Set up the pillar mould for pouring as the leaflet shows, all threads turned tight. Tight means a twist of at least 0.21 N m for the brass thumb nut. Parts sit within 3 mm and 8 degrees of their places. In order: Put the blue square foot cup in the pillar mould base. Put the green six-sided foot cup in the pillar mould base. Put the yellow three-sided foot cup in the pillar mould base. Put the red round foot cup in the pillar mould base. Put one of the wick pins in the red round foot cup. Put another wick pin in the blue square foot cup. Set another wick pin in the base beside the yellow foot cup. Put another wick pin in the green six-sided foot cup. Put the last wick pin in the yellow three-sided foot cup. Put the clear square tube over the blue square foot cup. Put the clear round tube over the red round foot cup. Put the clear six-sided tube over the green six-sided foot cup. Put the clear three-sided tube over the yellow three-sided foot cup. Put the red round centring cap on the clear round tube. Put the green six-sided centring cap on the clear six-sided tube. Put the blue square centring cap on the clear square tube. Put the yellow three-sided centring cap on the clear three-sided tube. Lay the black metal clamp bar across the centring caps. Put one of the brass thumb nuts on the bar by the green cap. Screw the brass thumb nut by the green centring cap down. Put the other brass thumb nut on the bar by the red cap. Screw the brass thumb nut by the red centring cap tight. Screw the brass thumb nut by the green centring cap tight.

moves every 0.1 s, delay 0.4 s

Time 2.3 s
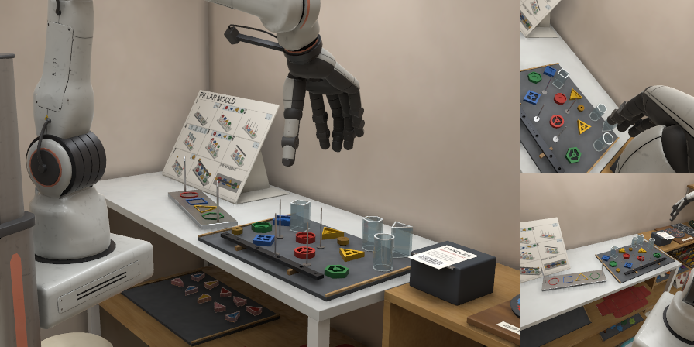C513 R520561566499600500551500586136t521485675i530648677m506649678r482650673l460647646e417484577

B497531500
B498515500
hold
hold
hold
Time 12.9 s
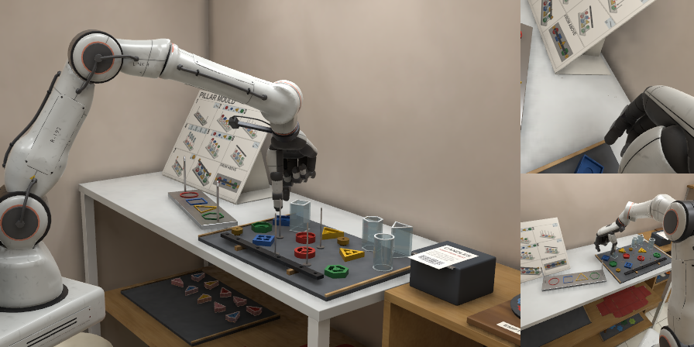C513 R515615673499600500524501597043t522522677i521610678m509562606r486557594l470555585e418525608

hold
R500499499
hold
R499499499
R499506499t500506500i500496500
R501518498
R501525497t500506500i500496500
R500523498t500505500i500496500
R499516499t500504500i500496500
Rt500504500i500496500
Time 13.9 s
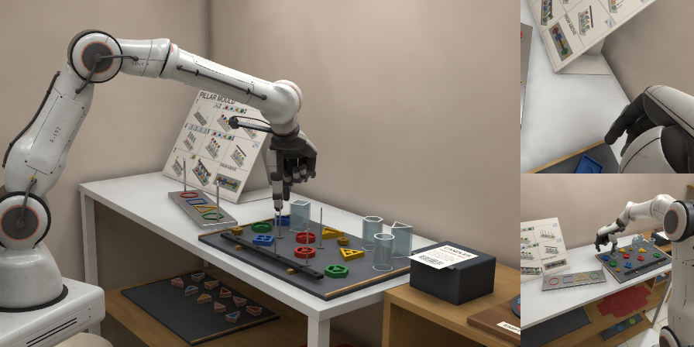C513 R515616673500600500524500597041t522523677i521609678m509562606r486557594l470555585e418525608

Rt500504500i500496500
Rt500504500i500496500
Rt500504500i500496500
Rt500504500i500496500
Rt500504500i500496500
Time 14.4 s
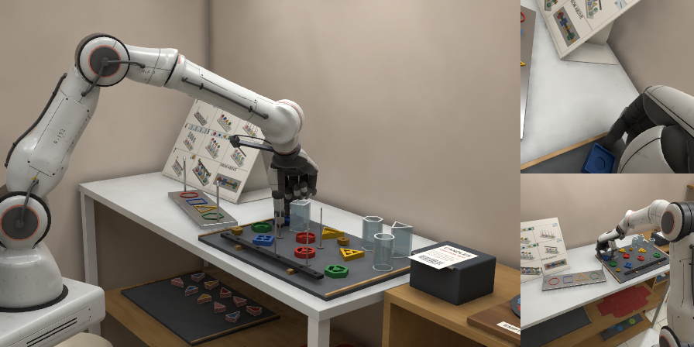C513 R516626672500600500524501597030t522531677i522603678m509562606r486557594l470555585e421526609

Rt499504500i499496500
Rt500501500i500498500l500500499
Rt500505499i500495499m500500496r500501496l501500497
Rm500499495r500500496l501501496
R499498500t500507499i500493499r500500496l501501496
Rm500500495r500500496l501501496
R498491500t501506499m500500495r500500496
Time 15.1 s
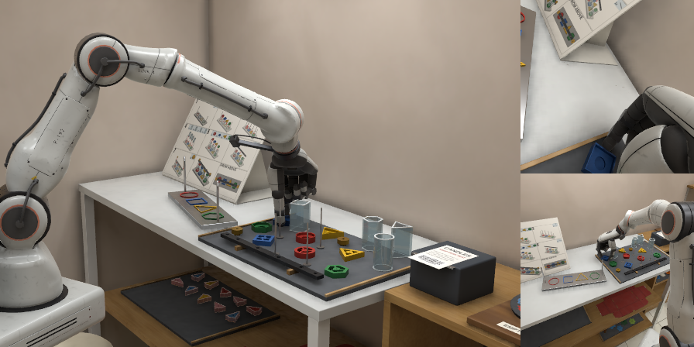C513 R515626672500600500524500597021t521537677i521598678m509562606r486557594l470555585e421526609

R497481501500501500500r500500496l500501497
R489472507500505499500m500500496r499501496l500501497
R476471517500511499500
R466477524500515500500
R461485527500517500500t500506498m500501498r500502498l500500499
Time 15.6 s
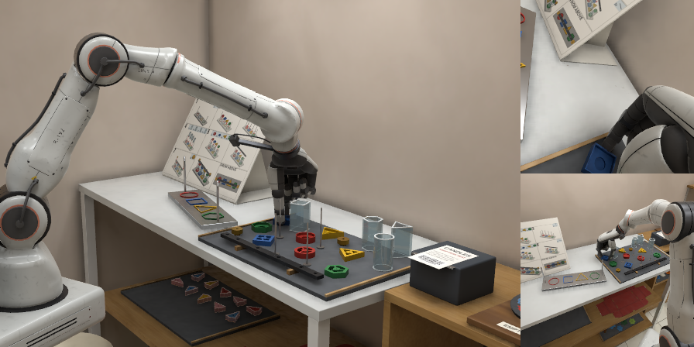C513 R515625672500600500524500597020t521538677i521597678m509562598r486557587l470557579e420526609

R461492527500518500500
R462496526500517499500
R465498525500516499500
R468498523500515500500
R470498521500513500500
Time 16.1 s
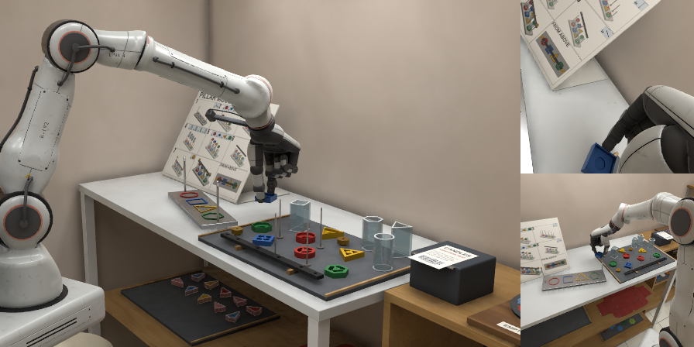C513 R503613682500600500544500590020t522538677i521597678m509562594r486558584l469558576e404519607

R470499521500513501500
R470500521500513501500
R470500521501514501500
R470501521501514500500
R468502522500515500500
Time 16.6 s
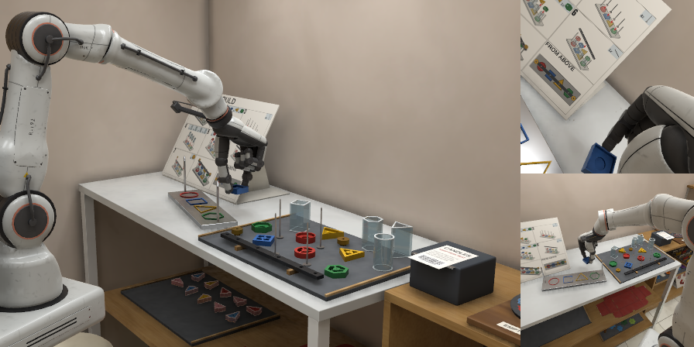C513 R484612695501600499569500573021t521538676i521597678m509563592r486560582l469558575e390516605

R468505523499515500500
R469509522500514500500
R476514517500511500500
R486517509500506501500
R494514503500503501500
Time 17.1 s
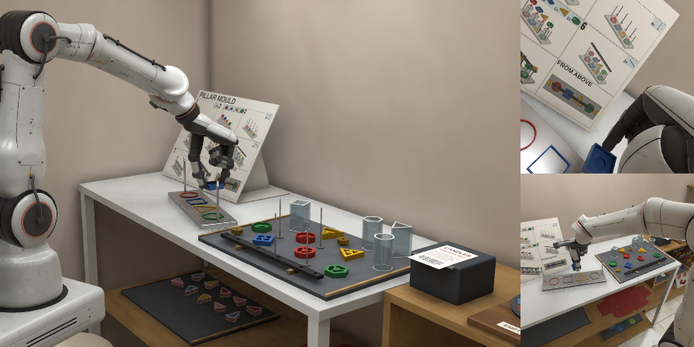C513 R468613707500600499585500552021t521538676i521597678m509563592r486560582l469558575e386515606

hold
hold
hold
hold
hold
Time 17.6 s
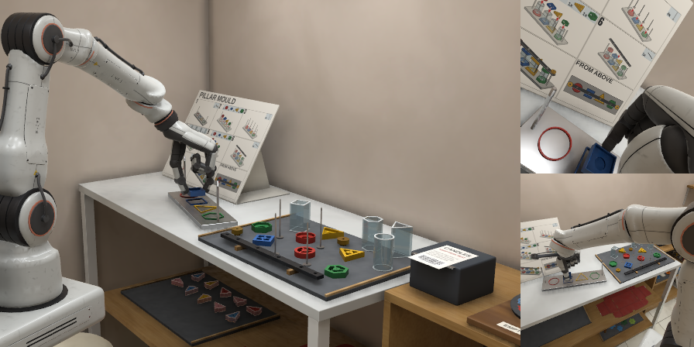C513 R458620715500600499593500536021t521538676i521597678m509563592r486560582l469558575e387516612

R501500499
hold
hold
R500500499t499506499i501493498
R500505498499500497500
R500509498499500495500
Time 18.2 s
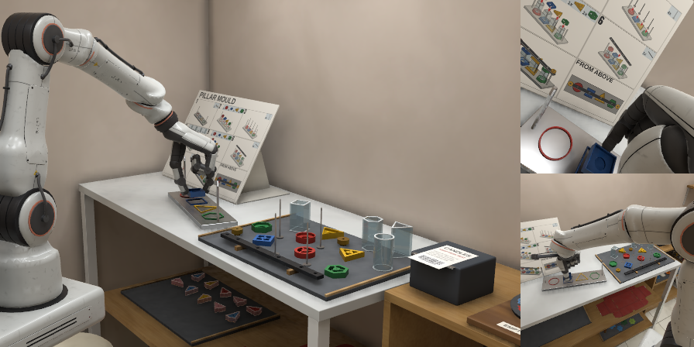C513 R458620715500600499593500536021t521538676i521597678m509563592r486560582l469558575e387516612

R500508499
R500505499
R500502499500500499500
R499501500
R499500500501500501500
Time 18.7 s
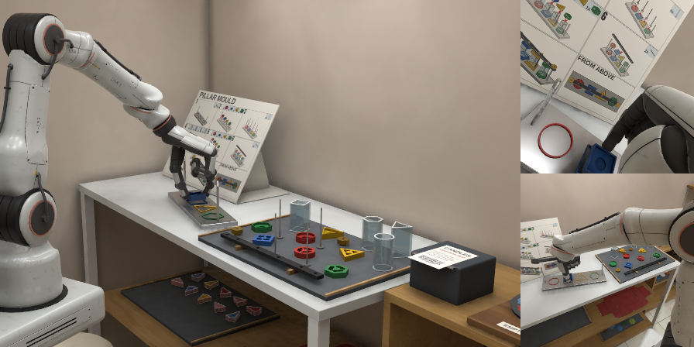C513 R458623714504600498593497536021t520537676i521596678m509563592r486560582l469558575e387517613

R499500500502500503500
R501501499502500504500
R502501498501500503500
hold
hold
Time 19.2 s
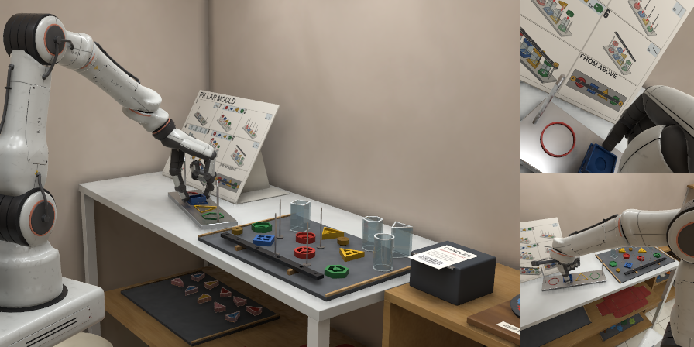C513 R458624715504600499593496536021t520538676i521597678m509563592r486560582l469558575e387517614

hold
Rt501503500i501497500
R500498499t500501500i500499500
Rt500499500i500501500
R500498499t500498500i500502500
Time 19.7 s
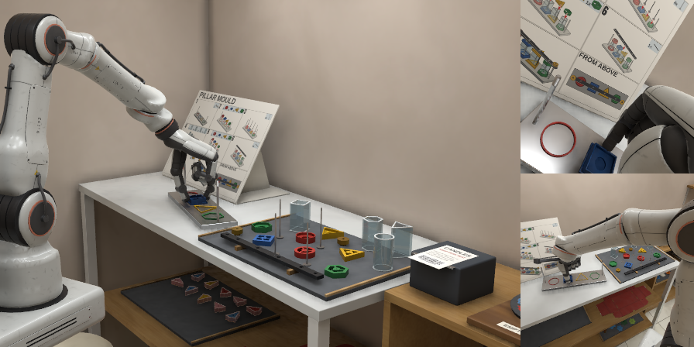C513 R458624715501600500593499536021t520538676i521597678m509563592r486560582l469558575e388517614

R500496499t500498500i500502500
R500493499t500497500i500503500
R500485499t500491500i500508500m500499505r500499503l500499502
R501475499t501487500i500512500m500499508r500500505l500500504
R503462496500498500500t501489500m500500509r500499506l500499505
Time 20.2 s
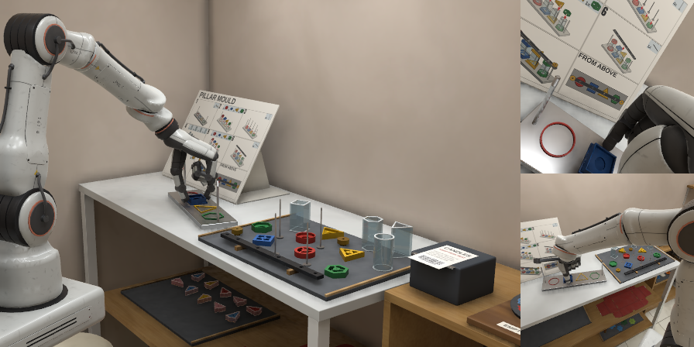C513 R458624714501600500593499536024t520536677i521599678m509563592r486560582l469558575e388517613

R506454492500495500500i500505500m500500507r500500505l500500504
R512454484499492499500m499500505
R518461477498488499500r500500503l501500502
R523472471498485498500r500500503l501500502
R525483468498483498500m500500501
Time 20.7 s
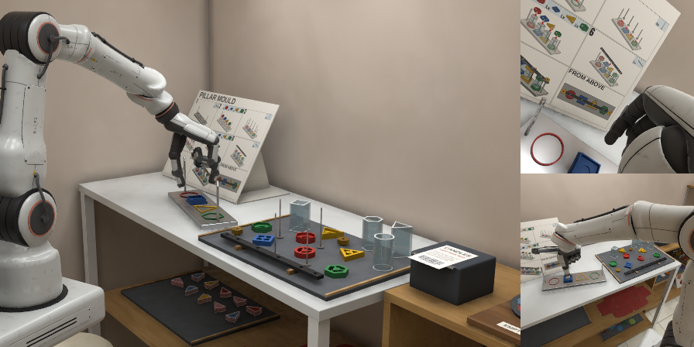C513 R459611713501600500592499539042t521523677i521611678m509562601r486559588l469557580e386516609

R525492467498483498500r500499502l500499502
R526496467498483497500
R526499466498483497500r500499501l501499501
R525500467498483497500
R525499467498483497500
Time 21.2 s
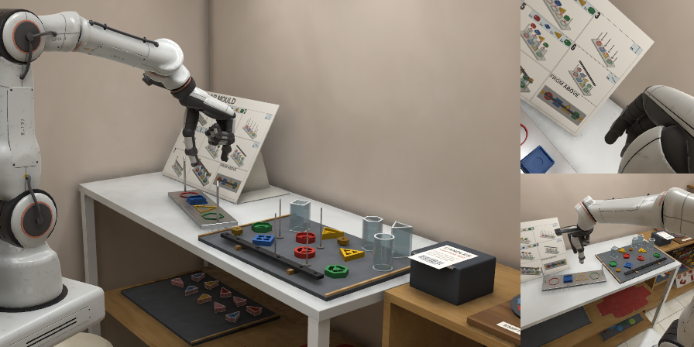C513 R470595699504600498579499561044t521522677i521611678m508562605r486559592l469557583e381514598

R525499467497483498500
R524500468498483498500
R525502468498483497500
R525507468497483497500
R523513470497484498500
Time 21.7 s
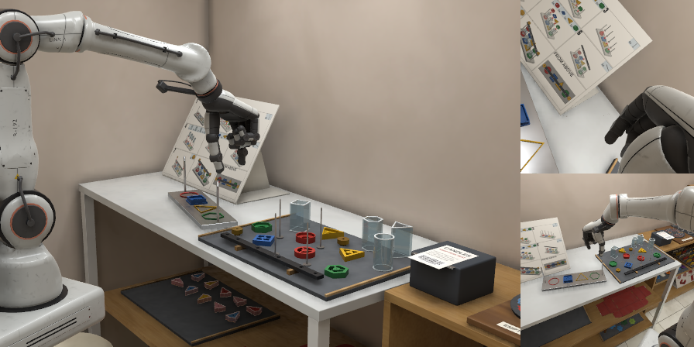C513 R484594682510599497555498583044t521522677i521611678m509562605r486557594l470556584e379514596

R520521473498486498500
R517528477498488498500
R511532485498492499500
R507533490499495500500
R503529495
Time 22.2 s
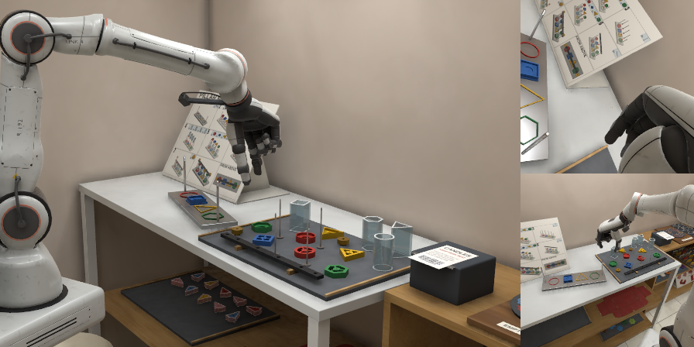C513 R497598665515599497526499597044t521522677i521611678m509562605r486557594l470556584e387515598

R500523498
R499512499499500499500
hold
R499499500
hold
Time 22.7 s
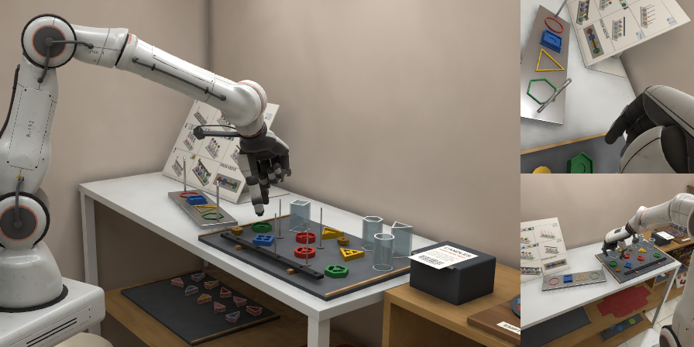C513 R502615659516599498515500599044t521522677i521611678m509562605r486557594l470556584e398517600

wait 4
R499499501
hold
hold
R500499499
R500503499t500505500i500495500
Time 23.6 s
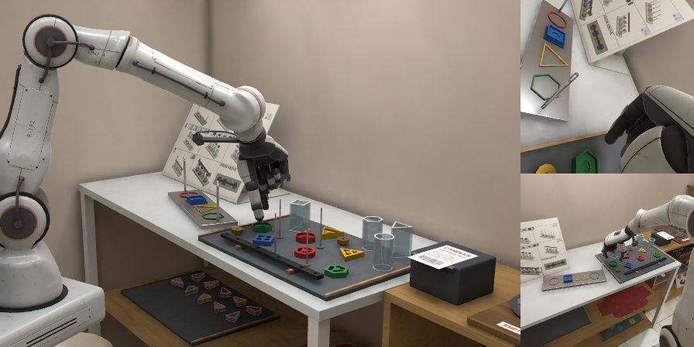C513 R502617659517598497515500599044t521521677i521611678m509562605r486557594l470556584e398517601

R499513500t500506500
R499520500t500506500i500495500
R499520500t500505500i500495500
R499514499t500505500i500495500
R499506500t500504500i500495500
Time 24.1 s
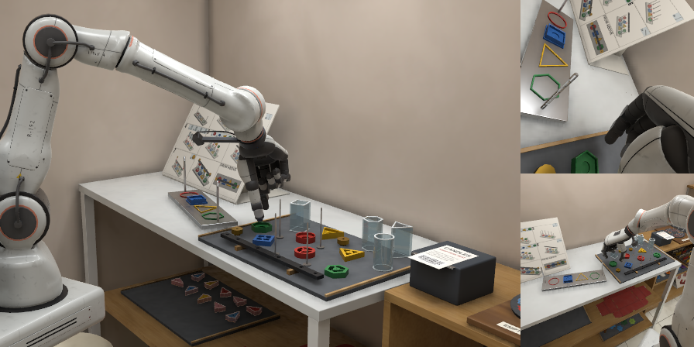C513 R502617659517598497515500599043t521522677i521611678m509562605r486557594l470556584e399517601

Rt500505500i500495500
Rt500505500i500494500
Rt500505500i500494500
Rt500505500i500494500
Rt500500499i500499500
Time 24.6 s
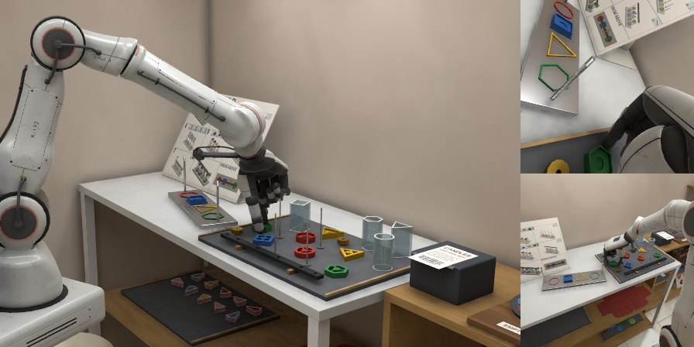C513 R502626659517599497515500599030t521531677i522603678m509561605r486557594l470556584e402518602

Rt500504499i500495499m500500499r500500499l500500499
Rt500505498i500494498m500500495r500500496l500500496
R500499499t500506499i500493498l501500496
R500498499m500500495r500500496l501501496
R500493500i500495499m500500495r500500496l501501497
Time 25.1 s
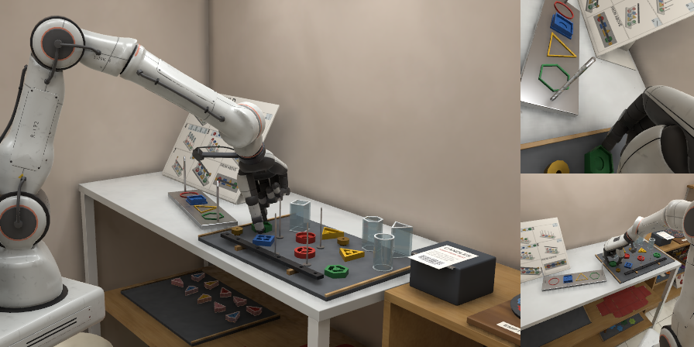C513 R502626659517598497515500599024t521535677i522598679m509561605r486557594l470556584e402518602

R499482500r500500496l500501497
R498469501m500500496r500501496l500501497
R496456503m500501496r499501497l500501497
R492450505
R487448508t501506499r499502498
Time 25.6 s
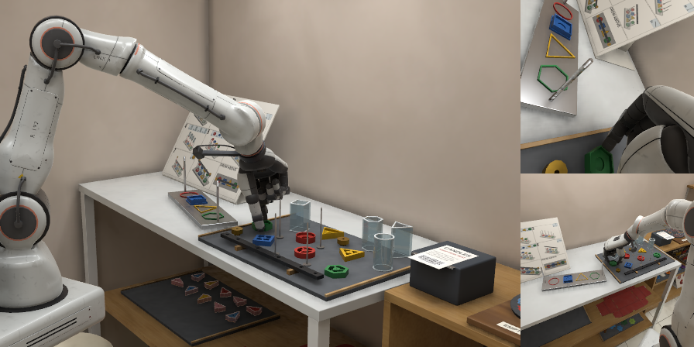C513 R502624659517599497515500599022t521535676i521597678m509562598r486557587l470557579e401518602

R481452513
R472458520
R466470524
R460482528
R458495529
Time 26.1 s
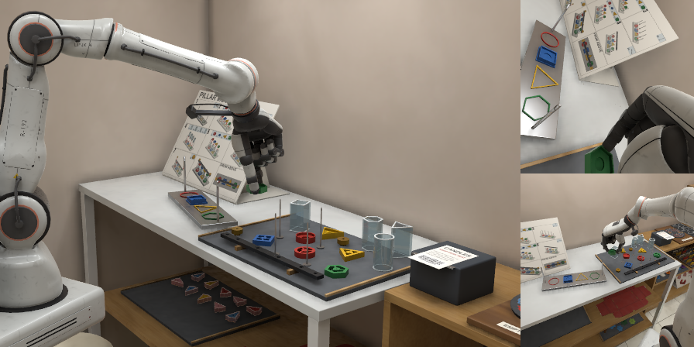C513 R497599662518598497515500599023t521535676i521597678m509563593r486559583l469558575e392515599

R461510526
R470523520
R481532513
R490536506
R496537502
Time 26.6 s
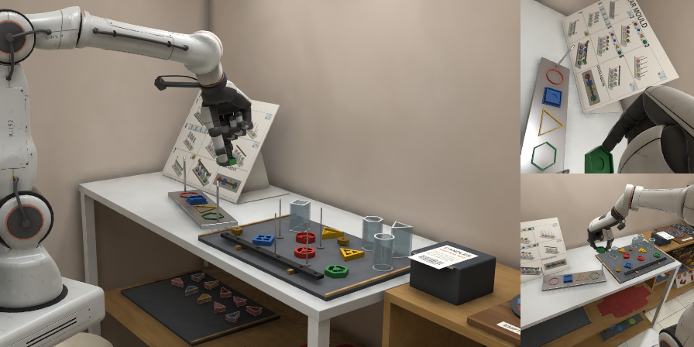C513 R478589676518598496515501599023t521535676i521597678m509563593r486560583l469558575e378514595

R499535500
R500534499
R500531499
R500526499
R500519499t499506499i501495499
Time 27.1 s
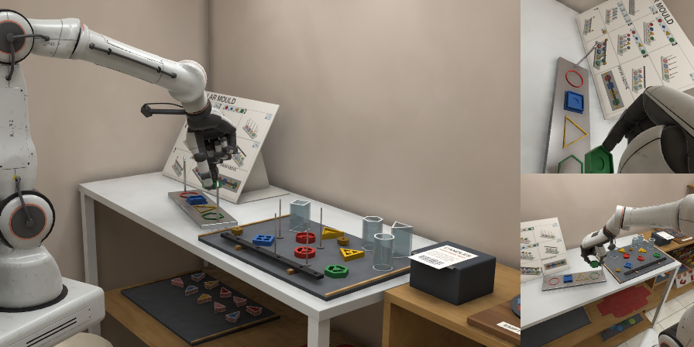C513 R470607681517598496515501599023t521535676i521597678m509563593r486560583l469558575e377514594

R500509499
hold
hold
hold
R500501501499500503500
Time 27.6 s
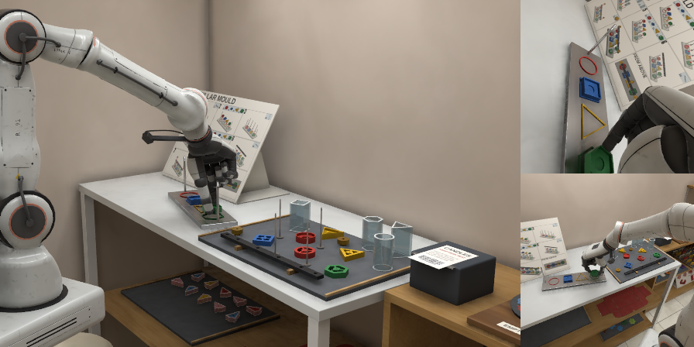C513 R470622681517599497515501599023t521536676i521597678m509563593r486560583l469558575e382514597

R500503501498501506500
R501505501
R500504500499501502500
R500502500
R501501500
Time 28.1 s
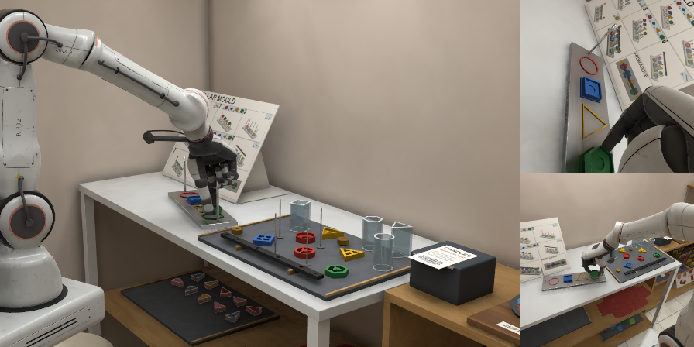C513 R470622682514599496515502599023t520536676i522597678m509563593r486560583l469558575e383515598

R501501500501500498500
R500501499502500496500
R498501499502500496500
R498501498501500497500
R499500499t502506499
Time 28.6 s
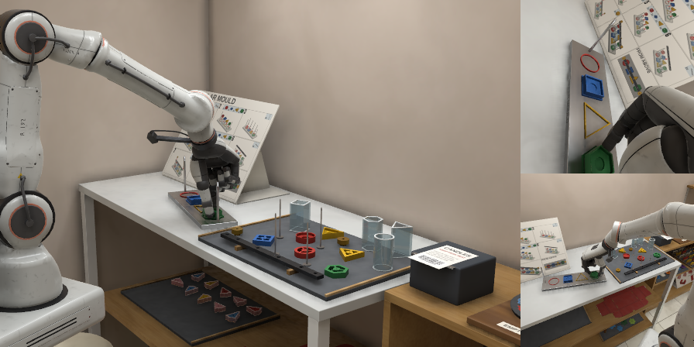C513 R471624682511599495516504599023t520536676i522597678m509563593r486560583l469558575e386515600

R499500499
hold
hold
hold
hold
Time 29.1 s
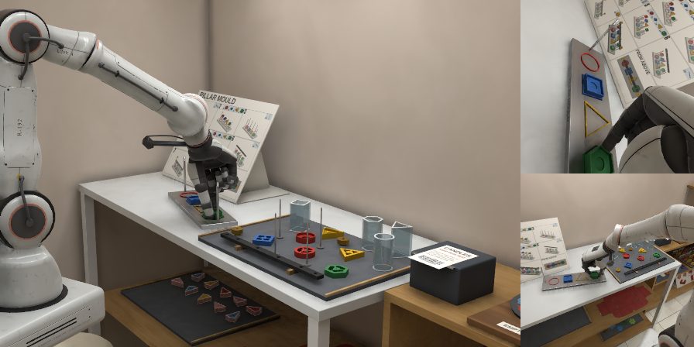C513 R471624682516599497516501599023t521536676i522597678m509563593r486560583l469558575e383515598

R499499500t500503500i500497500
R499498500t500499500i500499500
Ri500501500
R500498499t500498500i500502500
R500497499t500498500i500503500
R500494500t500497500i500503500
R500489500t500495500i500504500m500499505r500499503l500499502
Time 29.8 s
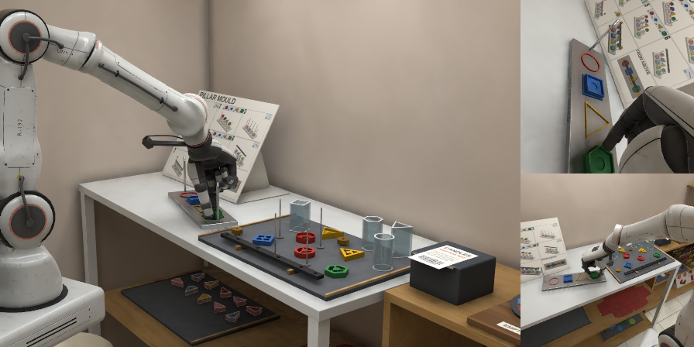C513 R470624682516599497516501599024t521535677i521598678m509563593r486560583l469558575e383515598

R500486500i500504500m500499508l500500504
R500485499m500500509l500499505
R500488499m500500507r500500503l500500504
R500493499m500500503
R500498500m500500503r500500503l501500502
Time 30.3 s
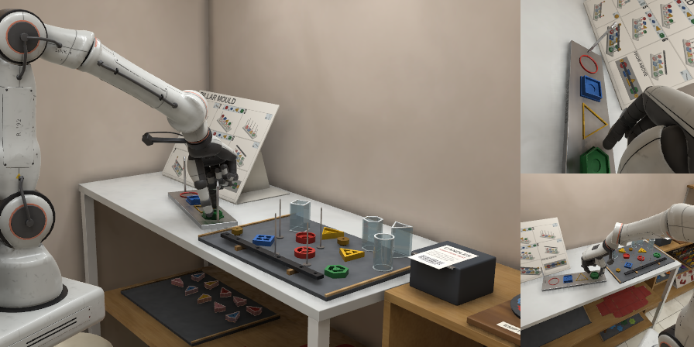C513 R470622682516599496516501599028t521532677i521601678m509563593r486560583l469558575e382515597

Rr500500503l501500502
Rr500500503l501500502
Rr500500503l501499502
Rt500495501i501507501m499500506r500499502
Rt500482502i501518502m499502527
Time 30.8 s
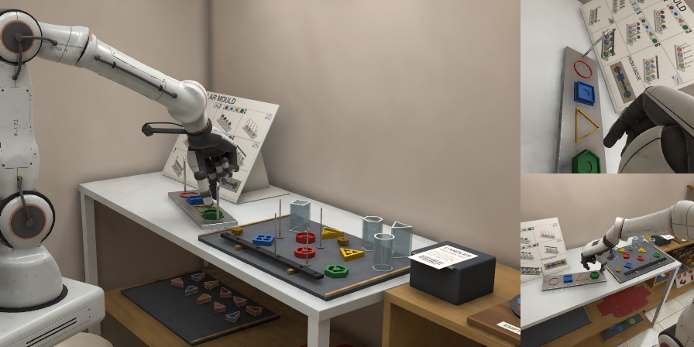C513 R470617681516599496516501599033t521529677i521605678m509561604r486559588l469557581e381514596

Rt500467501i504532501m497531559r500499501l500499501
Rt501464498i510534498m497577563r500499501
Rt501473496i508523497m501574541
Ri507512498m503549512r500500501
Rt500495499m503523500
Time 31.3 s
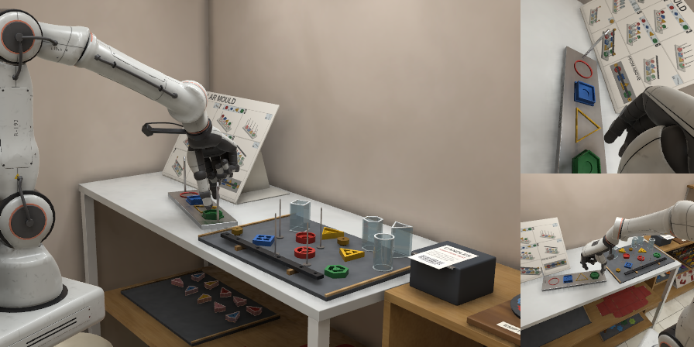C513 R470617682516599496516501599051t521517678i522618680m508561624r486558592l470556584e381514596

hold
Ri501500500
hold
R500497499t500502501i500497501m500497500
R500488499t500508501i500493500m500491500
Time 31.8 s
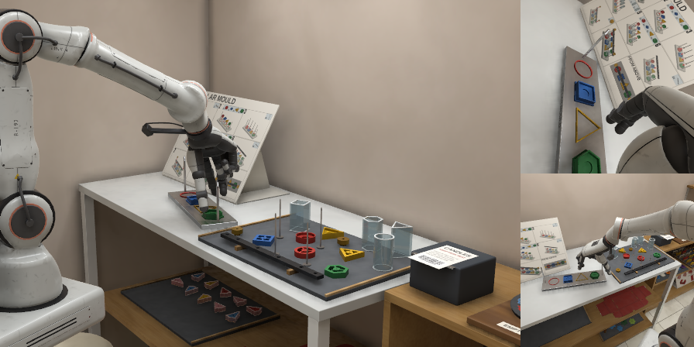C513 R470617682516599496516501599136t521484675i533649677m509645678r486557594l469555585e381514596

R502476499501501500500t500511501i500488500m500487500
R509465496501506501500t500514501i500490500m500487500
R516460492502510501500i500489500m500487500
R523470489503514502500i500488500m500488500
R527480487503517502500i500489500m500488500
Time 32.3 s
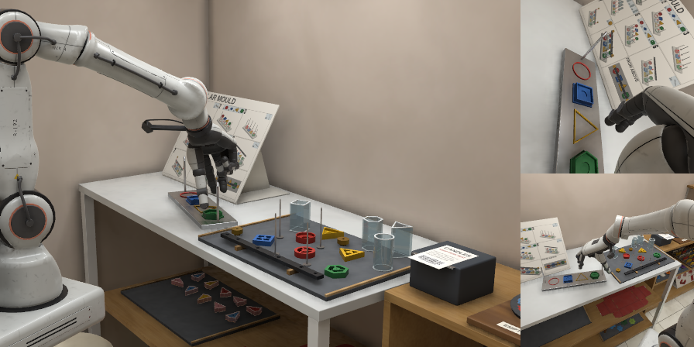C513 R470615681516599496516501599136t521486676i533644678m509645678r486557594l469555585e380514596

R529490486503518502500t500501498i500489500m500488500
R529496486503517501500t500507499i500488500m500488500
R529499486503518501500t500511500i500489500m500488500
R528500486502518501500t500511500i500488500m500488500
R528500486502517501500t500512500i500489500m500490500
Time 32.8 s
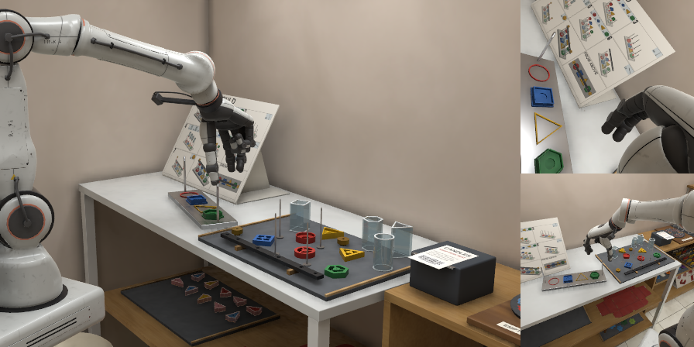C513 R480599677513599498536497593102t521501677i533624678m509624678r486557594l469555585e378514594

R529500486503517501500t500511500i500495500m500495500
R529500486503518500500t500511500i500496500m500497500
R529500486503518500500t500511500
R528500486503517501500t500501500i500497500m500498500
R528500486503518501500t500504499i500496499m500497499r500500497l501501497
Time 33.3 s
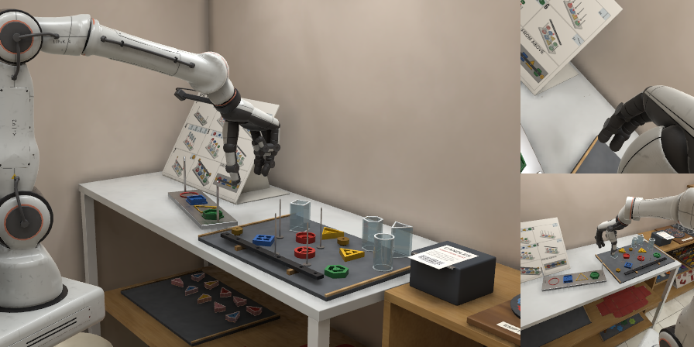C513 R495598670508600500565495576070t522514677i533606678m509606678r486557594l469555585e382514596

R528500486502518501500t500503500i501500500m500501500r500500501l501500500
R528500486502518500500t500504500i501500500m501500500r500500501l501500500
R528501486502517500500t500506500i500499500m500499500r500500499l500500499
R528500486503518501500t500501500i500501500m500500501r499500500l500500501
R528500486503518501500m500501500r500500501l500500501
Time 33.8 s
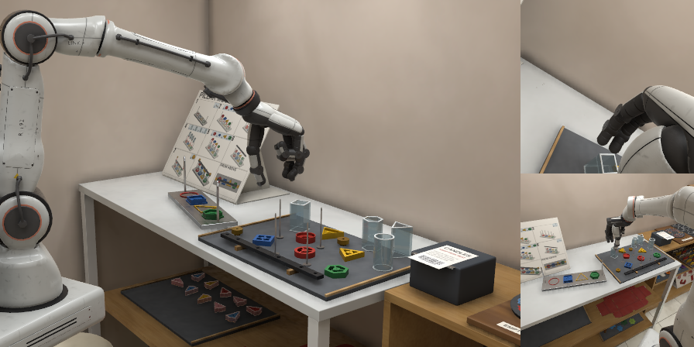C513 R512598661505600505588493546053t522526676i533600678m509601677r486557592l470556583e388515599

R528501486502517501500r500500501
R527504486502517501500m500501500
R525508487502516501500
R524515488502515500500
R521523489502514500500
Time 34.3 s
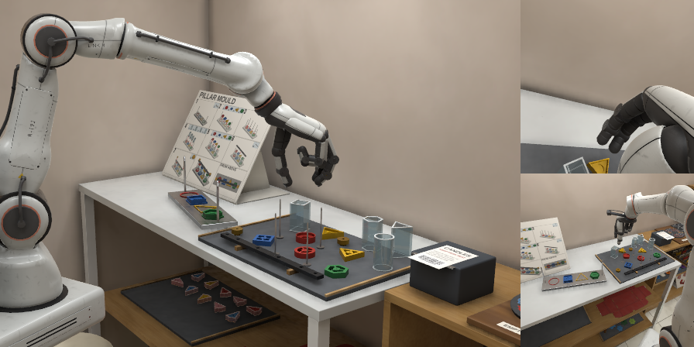C513 R528598654504600509599495514050t522530676i534602678m509602678r486557594l470555585e397517602

R515530492501510500500
R509533495501506500500
R503529498500503500500
R500522499
R499510500
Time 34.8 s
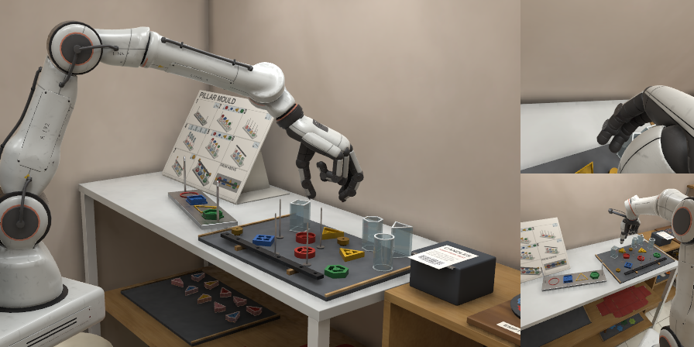C513 R541606647504599513599497485051t522530677i534602678m509603678r486557594l470555585e408520606

R499503500500500499500
hold
hold
R499508500
R499517500
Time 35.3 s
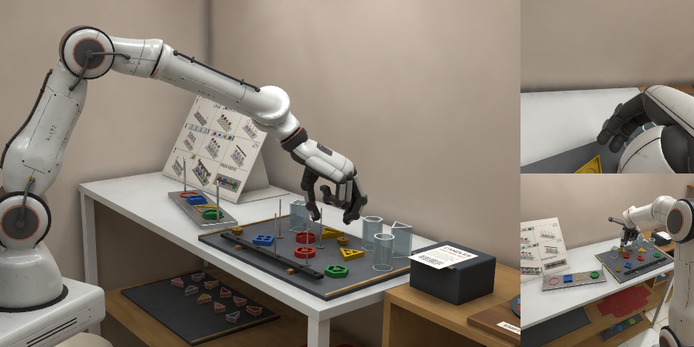C513 R543617646505599512598498481051t522530677i534602678m509603678r486557594l470555585e414523607

R499521500
R499516500
R499509500
hold
hold
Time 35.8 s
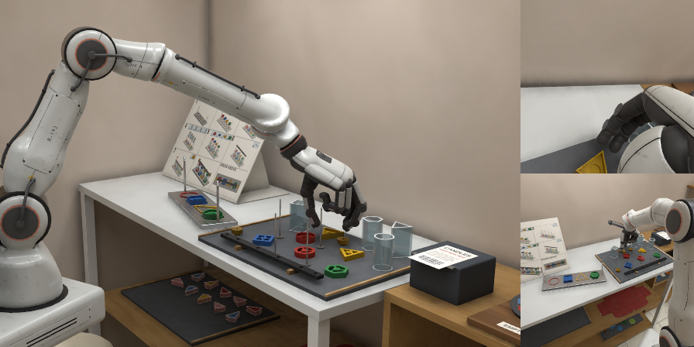C513 R543622646505599512598497481051t522530677i534602678m509603678r486557594l470555585e415523608

Rt500503500i500497500m500497500
Rt500505500i500495500m500495500
hold
Rt500504500i500495500m500495500
Rt500504500i500495500m500495500
Ri500495500m500495500
Rt500504500i500495500m500495500
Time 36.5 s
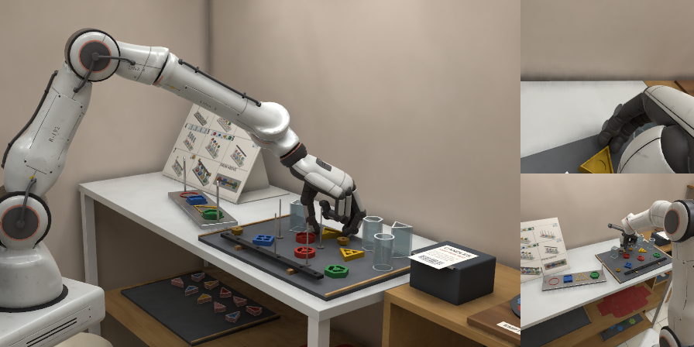C513 R543626646505599512598497481047t522532677i534600678m509600678r486557594l470555585e416524608

Rt500499500i500495500m500495500
Ri500494500m500501500
Ri499494500m500501500
Rt500501500i499494500
Ri499493499
